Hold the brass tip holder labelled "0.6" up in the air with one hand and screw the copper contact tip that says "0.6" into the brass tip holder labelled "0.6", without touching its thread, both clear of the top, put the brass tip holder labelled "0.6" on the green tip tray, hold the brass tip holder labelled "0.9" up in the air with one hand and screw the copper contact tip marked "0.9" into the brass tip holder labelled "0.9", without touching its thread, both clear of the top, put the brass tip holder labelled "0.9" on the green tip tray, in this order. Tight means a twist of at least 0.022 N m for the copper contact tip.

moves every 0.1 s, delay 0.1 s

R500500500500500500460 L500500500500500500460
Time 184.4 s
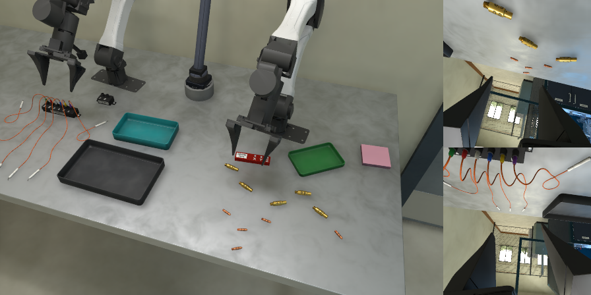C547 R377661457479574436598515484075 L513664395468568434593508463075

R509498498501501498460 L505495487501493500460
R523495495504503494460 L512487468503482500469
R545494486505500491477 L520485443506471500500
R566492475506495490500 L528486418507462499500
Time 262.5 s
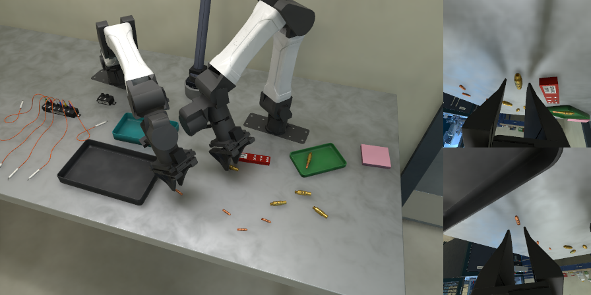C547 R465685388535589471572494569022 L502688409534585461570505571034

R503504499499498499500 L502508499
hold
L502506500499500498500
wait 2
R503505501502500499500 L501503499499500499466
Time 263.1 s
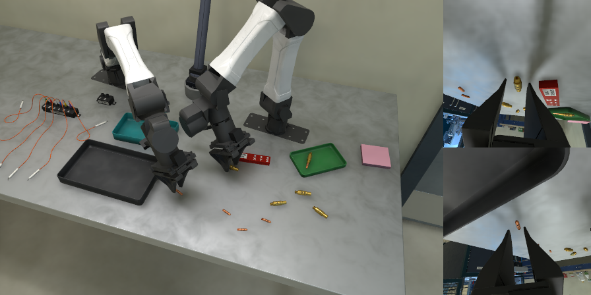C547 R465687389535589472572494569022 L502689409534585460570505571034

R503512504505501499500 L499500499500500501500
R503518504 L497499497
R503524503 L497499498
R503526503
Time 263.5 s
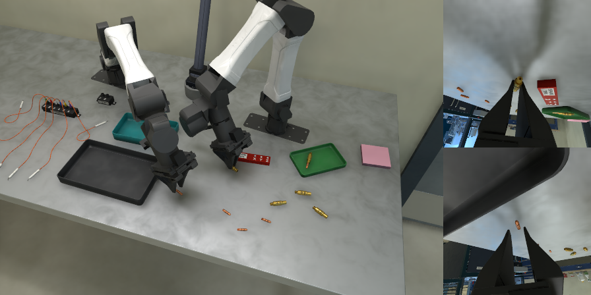C547 R465687389535589472572494569022 L503689409535585461570504571010

R502525502
R502521502
L496499498
R502519502503500499500
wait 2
R502508500501500499484 L499490502502501500500
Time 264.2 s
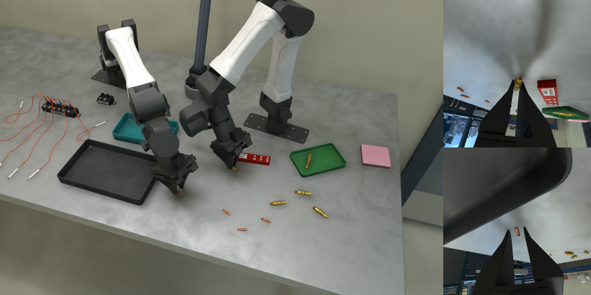C547 R465690389535590474572492569022 L503689409535585461570504571010

R501498499499500499500 L501480506506505499500
R500488498498500500500 L498465507511513499500
R500480499497500499497 L490451506517524502500
R500473502498501499500 L480443499520540507500
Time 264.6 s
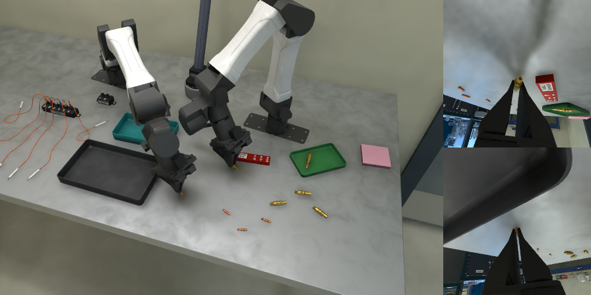C547 R465690389535590474572492569005 L503686410535586462572501569010

R500467506500501498500 L472441493522556511500
R495460514502503497504 L471445490519570513500
R490450522505505495500 L471449490513579513500
R486435533508509491500 L472453491505585513500
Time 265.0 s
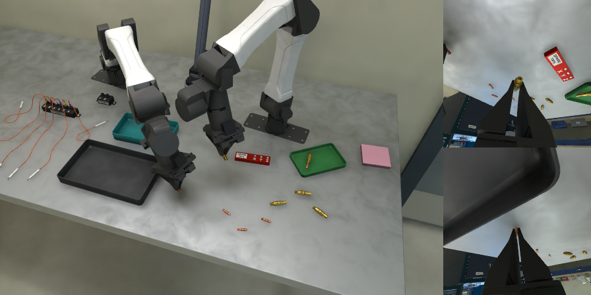C547 R464688391534591476572491568005 L496671406514593467592501540010

R482422545511513486500 L472455491497588514500
R474418558516518482500 L470456489488588514500
R469419568520521480500 L470457488481587515500
R467422574523524478500 L472462489476586514500
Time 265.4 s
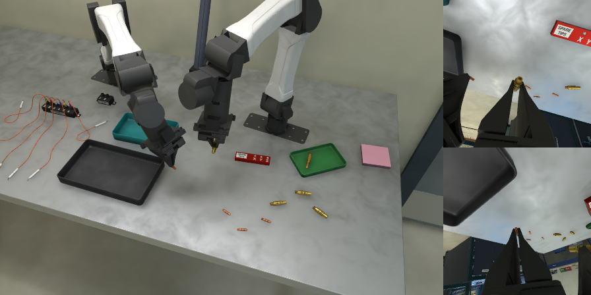C547 R459671399541588477577481561005 L491662404483594471596510475010

R469426574524525477500 L473466491471584514500
R475436561523523479500 L472466491465582514500
R483447544519520482500 L471465492460580515500
R496463524514513487500 L470465493455577515500
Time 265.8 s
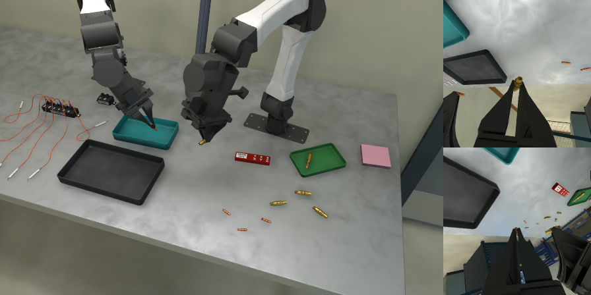C547 R449652415551584480582460541005 L485654403454585474558507419010

R507479510509506491500 L471466495450574515500
R512487502505501495500 L470464495446571515500
R512490496 L469462496441568517500
R510495494501499497500 L469459497437564518500
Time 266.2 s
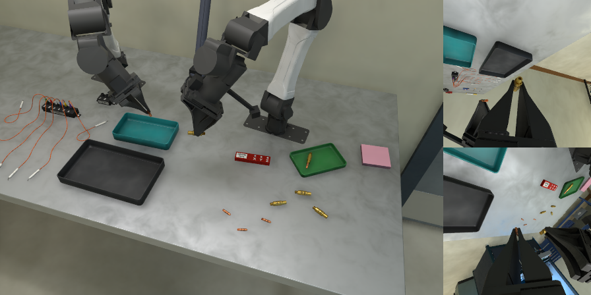C547 R449645418556581482581451532005 L480646402432570480504477403010

L468458500434561519500
L468460506433557520500
L467462512435552520500
L467464515445544518500
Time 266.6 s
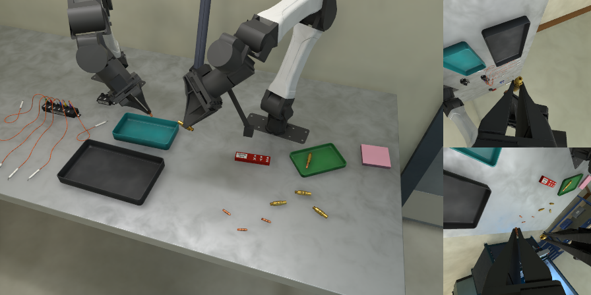C547 R450645416556581482581451533005 L474639402416552488468433433010

L468466516457535515500
L472472519472527511500
L477481521484520506500
L483489521493514503500
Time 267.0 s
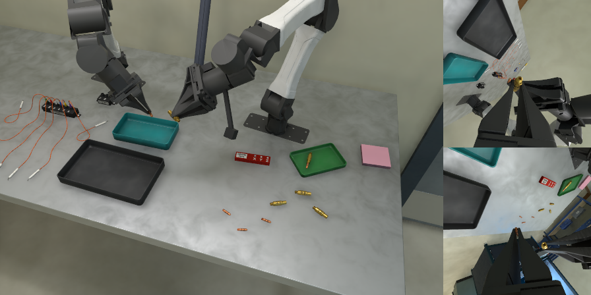C547 R450645416556580482581451532005 L467633406409541498462412471010

L488494517497510502500
L491495511
hold
hold
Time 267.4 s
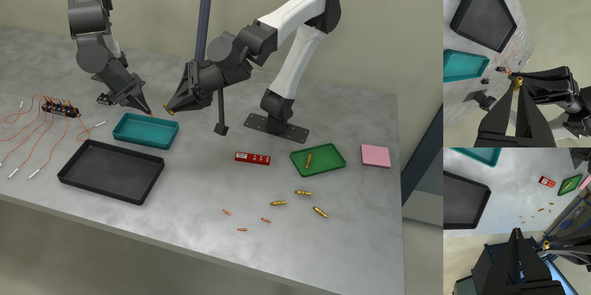C547 R450645416556580482581451532005 L465632410408540504460411477010

hold
L490500500501503499500
L485505497503503497500
L480510494504503495500
L477511493505503495500
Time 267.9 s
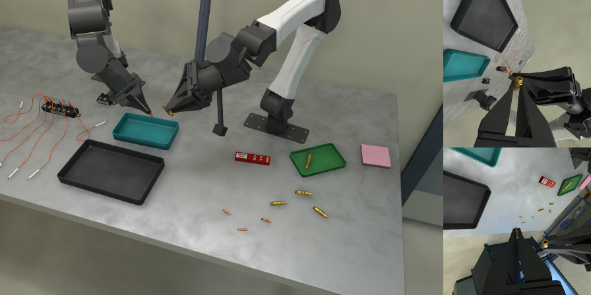C547 R450645416557580482581451532005 L464634410409541505459412476010

L478510494504503495500
L480509494504503496500
L483506495503502496500
L486503496
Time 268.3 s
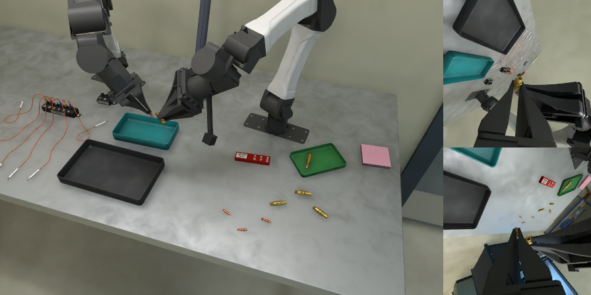C547 R450645416557580482581451533005 L459639408412546510453416472010

hold
hold
hold
L496495498
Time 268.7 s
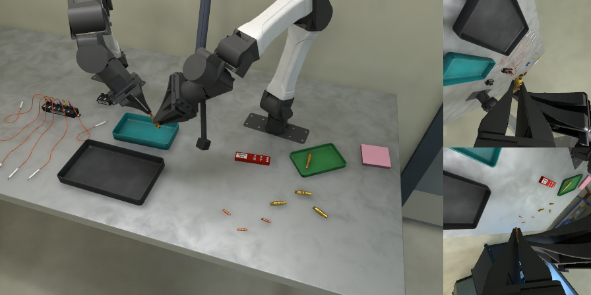C547 R450645416557580482581451533005 L456641407413548512451418471010

R505500502 L497495498500500500500
R503499501502502499500 L498497501501500500500
R501497500502504499500 L499498503503499500500
R500497500 L499498505503500500500
R500497500501503499500 L498498506
L497498507502501500500
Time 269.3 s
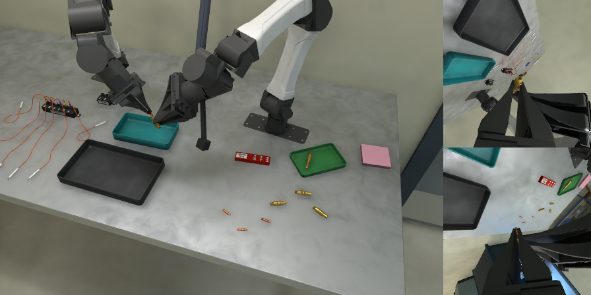C547 R450644416557580482581450531005 L456641408413548513451418470010

L497498509501502500500
L496498509
R500498500 L496498510501503500500
R501500499501501498500
